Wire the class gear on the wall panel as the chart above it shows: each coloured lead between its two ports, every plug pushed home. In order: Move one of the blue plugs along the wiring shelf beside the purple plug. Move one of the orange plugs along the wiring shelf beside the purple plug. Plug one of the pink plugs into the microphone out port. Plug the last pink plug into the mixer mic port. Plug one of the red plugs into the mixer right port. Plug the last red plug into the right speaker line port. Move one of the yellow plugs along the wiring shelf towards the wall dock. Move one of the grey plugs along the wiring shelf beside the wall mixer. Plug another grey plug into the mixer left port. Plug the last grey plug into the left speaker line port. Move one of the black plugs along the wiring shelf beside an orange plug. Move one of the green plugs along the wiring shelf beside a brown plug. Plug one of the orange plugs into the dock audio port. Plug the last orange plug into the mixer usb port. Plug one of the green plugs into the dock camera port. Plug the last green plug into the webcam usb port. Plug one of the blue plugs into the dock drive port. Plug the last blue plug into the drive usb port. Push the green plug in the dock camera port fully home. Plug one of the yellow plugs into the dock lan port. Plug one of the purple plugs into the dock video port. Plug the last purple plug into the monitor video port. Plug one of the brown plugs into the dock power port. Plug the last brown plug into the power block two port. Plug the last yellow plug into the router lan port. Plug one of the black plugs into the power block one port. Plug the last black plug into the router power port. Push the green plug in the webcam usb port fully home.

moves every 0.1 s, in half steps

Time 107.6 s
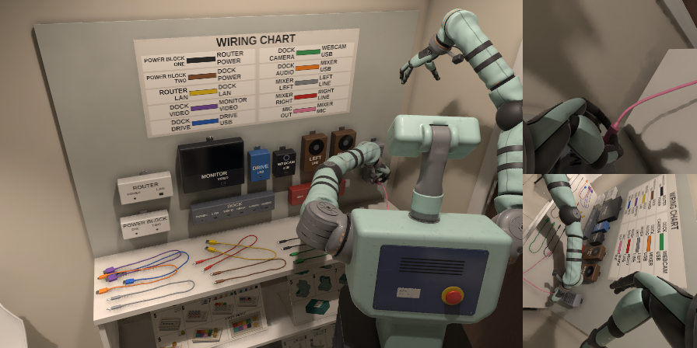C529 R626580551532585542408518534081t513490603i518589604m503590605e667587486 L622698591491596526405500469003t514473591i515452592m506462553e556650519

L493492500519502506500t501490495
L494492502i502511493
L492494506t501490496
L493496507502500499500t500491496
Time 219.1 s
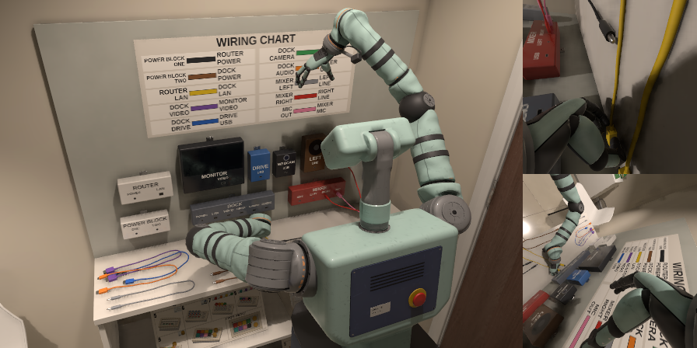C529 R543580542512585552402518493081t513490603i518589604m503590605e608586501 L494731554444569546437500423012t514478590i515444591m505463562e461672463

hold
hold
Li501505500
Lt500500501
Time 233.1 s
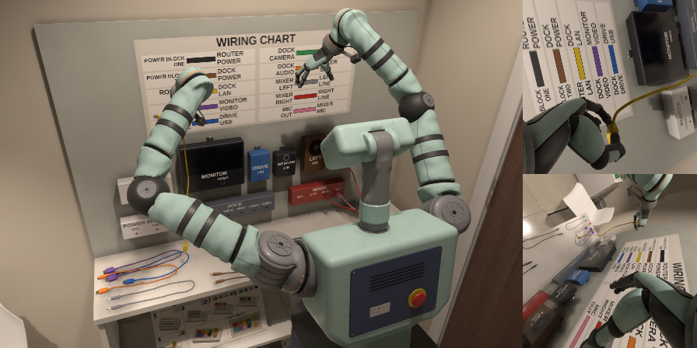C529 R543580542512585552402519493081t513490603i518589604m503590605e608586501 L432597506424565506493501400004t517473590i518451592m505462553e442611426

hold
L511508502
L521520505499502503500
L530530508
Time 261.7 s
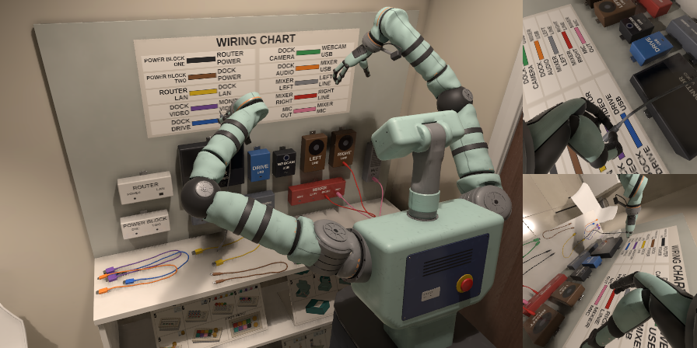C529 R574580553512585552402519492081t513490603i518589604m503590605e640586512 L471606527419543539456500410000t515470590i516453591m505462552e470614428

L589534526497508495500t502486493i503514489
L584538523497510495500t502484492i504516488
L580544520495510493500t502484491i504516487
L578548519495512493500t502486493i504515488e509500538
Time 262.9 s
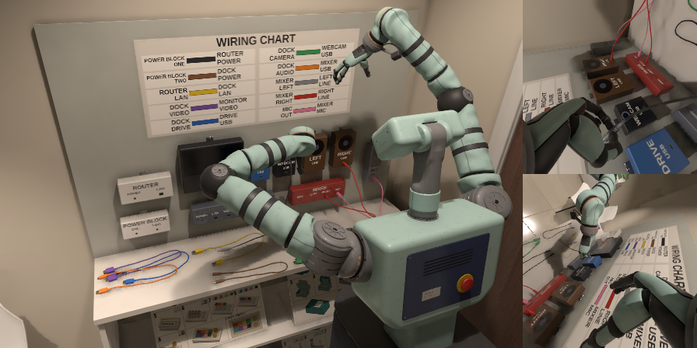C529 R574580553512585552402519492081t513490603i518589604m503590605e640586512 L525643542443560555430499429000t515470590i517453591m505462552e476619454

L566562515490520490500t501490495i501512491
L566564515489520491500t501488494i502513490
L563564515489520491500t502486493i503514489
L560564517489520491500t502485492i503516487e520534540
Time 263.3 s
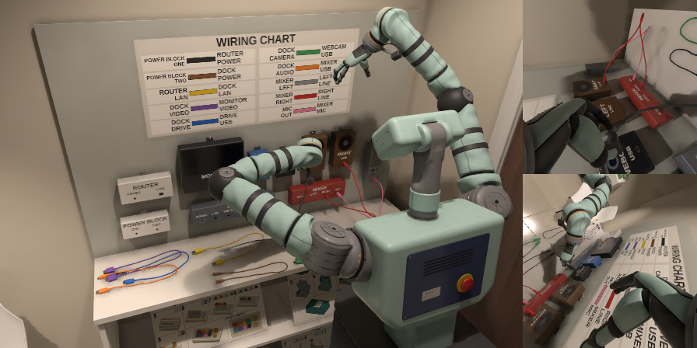C529 R574580553512585552402519492081t513490603i518589604m503590605e640586512 L539658546456569557420499440000t515469590i516453591m505462552e480627464

L557566519488520489500t502484491
L550572524481518486500
L544574528477516484500
L536576531475516485500
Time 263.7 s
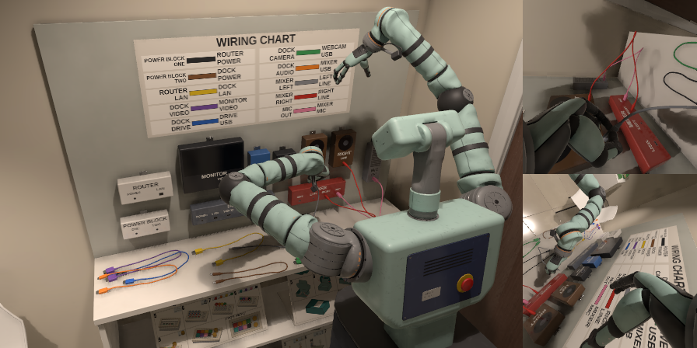C529 R574580553512585552402519492081t513490603i518589604m503590605e640586512 L551675552470581551413499451000t515469590i516453591m505462552e485635472

L530578533473514485500
L527578535471514483500
L527578535473514485500
L525572533475512485500
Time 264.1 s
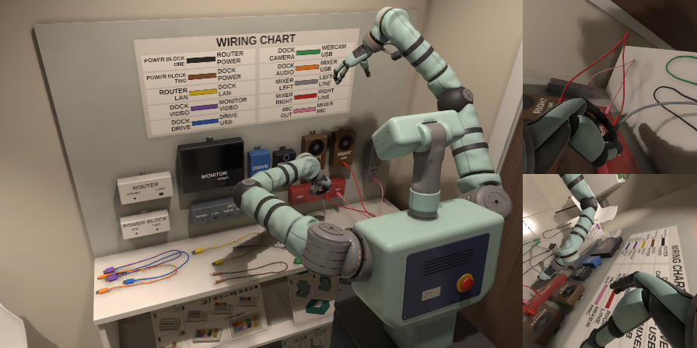C529 R574580553512585552402519492081t513490603i518589604m503590605e640586512 L557694559484593534408499461000t515469590i516454591m505462552e494645480

L521560527479510488500
L510534515487506492500
hold
Lt501486493i504515488
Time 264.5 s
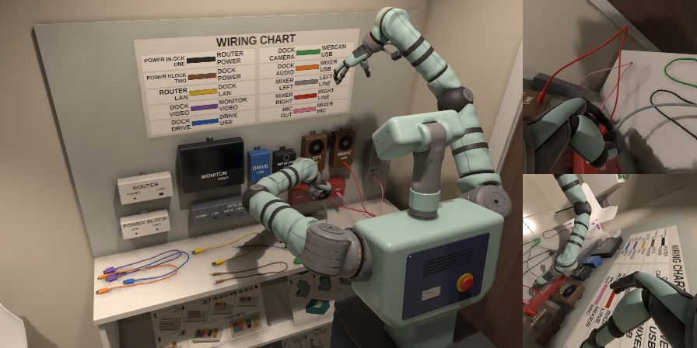C529 R574580553512585552402518492081t513490603i518589604m503590605e640586512 L559700562490596527407500464000t515469590i516454591m505462552e500652484

Lt501491496i503512491
Lt500495498i502508494
hold
hold
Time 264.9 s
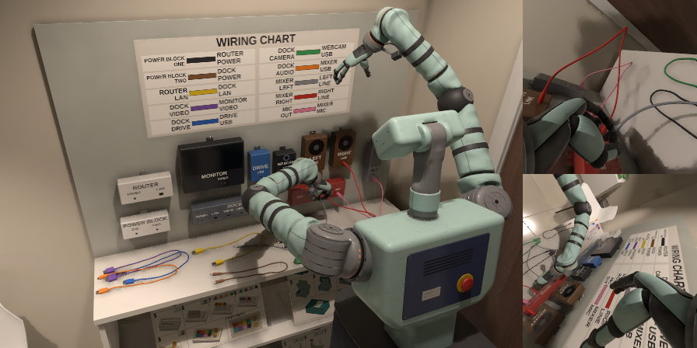C529 R574580553512585552402518492081t513490603i518589604m503590605e640586512 L559700562490596527407500464000t515470590i517454590m505462552e500652484

L499498498
hold
hold
hold
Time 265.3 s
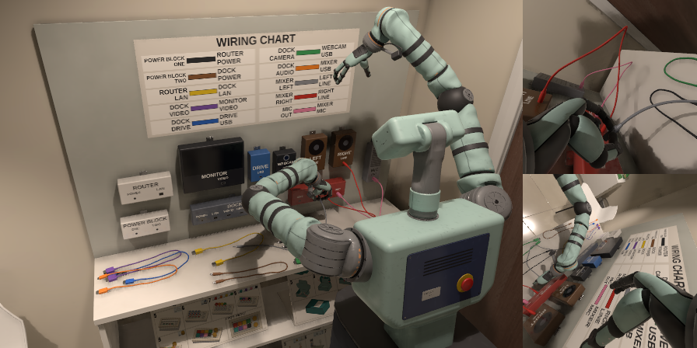C529 R574580553512585552402518492081t513490603i518589604m503590605e640586512 L559701562490596527407501464000t515470590i517454590m505462552e500652484

L498514504501498502500
L494532512
L493534515
L494528512502498499500
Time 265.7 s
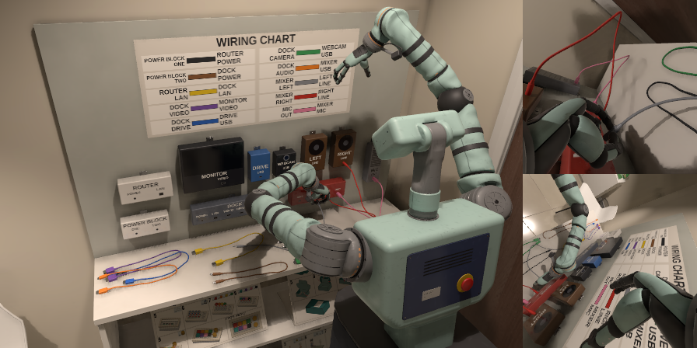C529 R574580553512585552402518492081t513490603i518589604m503590605e640586512 L558706565489596527407500463000t515470590i517454590m505462552e502656485

L495520511t501493498
L495510511
L497504509t501493497
L496502508i500508495
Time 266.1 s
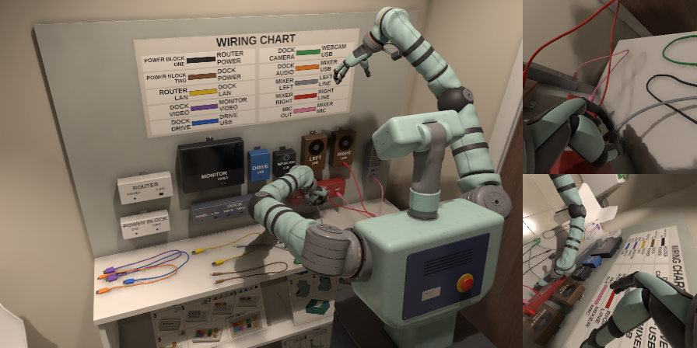C529 R574580553512585552402518492081t513490603i518589604m503590605e640586512 L557710568490596527407501463000t515470591i517454591m505462552e504659486

hold
hold
hold
hold
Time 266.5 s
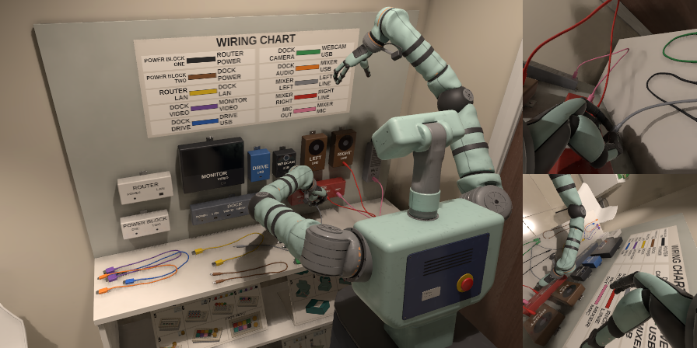C529 R574580553512585552402518492081t513490603i518589604m503590605e640586512 L556711568490596527407501462000t515470590i516454591m505462552e504659486

hold
L504496499503500501500
L508498502
hold
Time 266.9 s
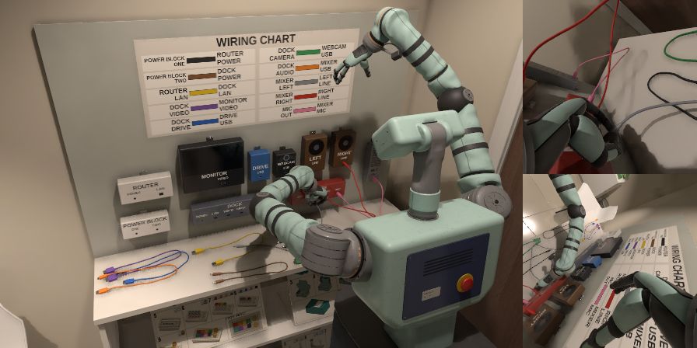C529 R574580553512585552402518492081t513490603i518589604m503590605e640586512 L557711569490595528407501463000t515470590i516454591m505462552e505659486

hold
L501496497
hold
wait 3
L498498501499502498500
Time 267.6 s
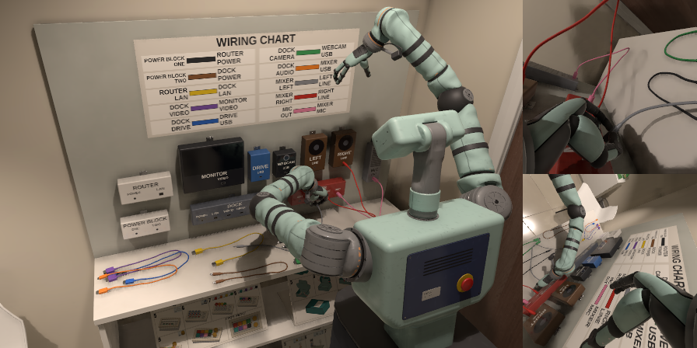C529 R574580553512585552402518492081t513490603i518589604m503590605e640586512 L557711569489595528407501463000t515470590i516454591m505462552e505659486

L498498504
L499498506
L498496504
hold
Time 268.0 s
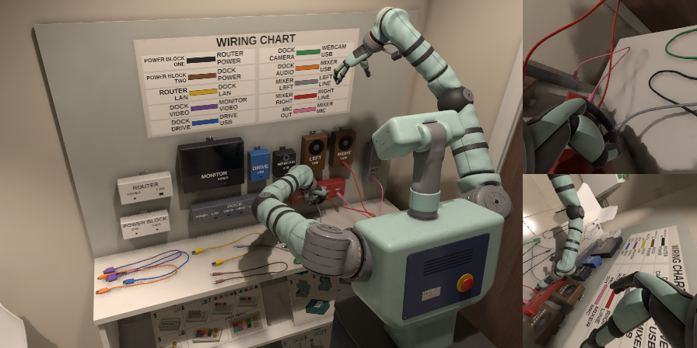C529 R574580553512585552402518492081t513490603i518589604m503590605e640586512 L557711570491596528407501463000t516470590i516454591m505462552e507660487

Lt500491496i502509493
Lt500493497i502508494
hold
hold
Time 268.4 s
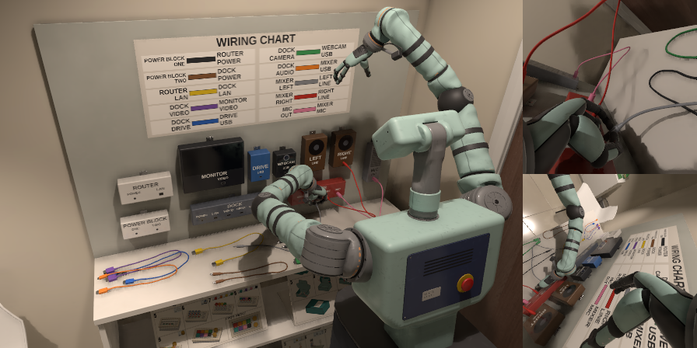C529 R574580553512585552402518492081t513490603i518589604m503590605e640586512 L557711570490596528407501463000t516470590i517454591m505462552e507660487

Lt500490496i500509493
Lt500488494i500511492
L503494498501502502500t500489495i500510493
L501490497503506505500t500493497i502508495
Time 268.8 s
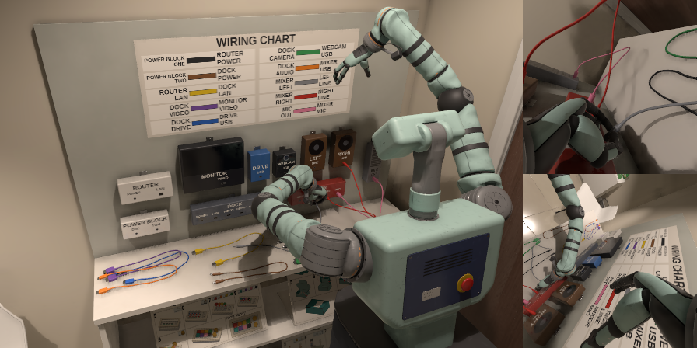C529 R574580553512585552402518492081t513490603i518589604m503590605e640586512 L557711570490595528407501464000t516470590i516454591m505462552e507660487

L498488497506506505500t499496499i501506496
L498486497508502504500
L499486498507500503500
L499486498507500503500t499494498
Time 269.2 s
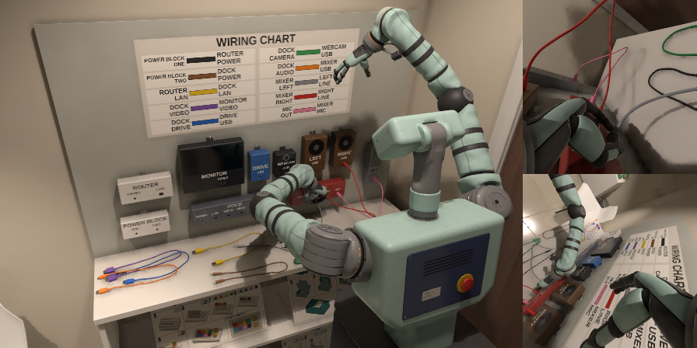C529 R574580553512585552402518492081t513490603i518589604m503590605e640586512 L557709570488594533406500466000t516471591i516453591m505462552e505659486

L499490498506500501500t499493497
L499494498
Lt499494497
hold
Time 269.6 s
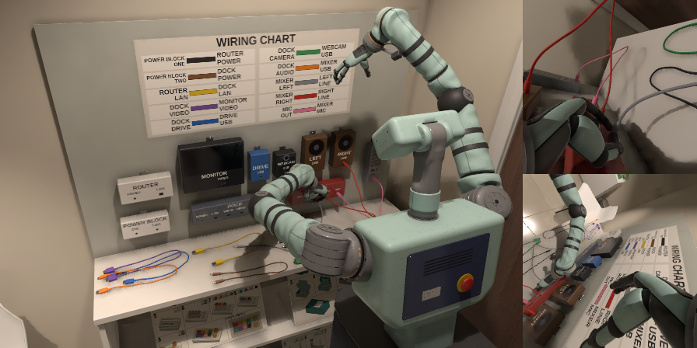C529 R574580553512585552402518492081t513490603i518589604m503590605e640586512 L557708570488593536406500466000t516471591i516453591m505462552e504658486

L499496498
hold
L499494498503504501500
L497494499504506502500
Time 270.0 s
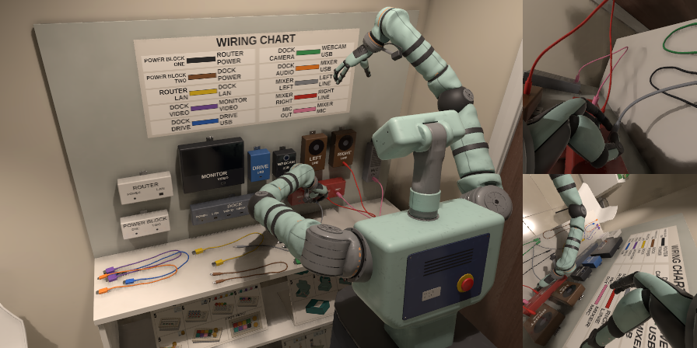C529 R574580553512585552402518492081t513490603i518589604m503590605e640586512 L557707570488592536405500468000t516471591i516453591m505462552e504658486

L497496499504504502500
L498496501
L497496502503500501500
L498496504
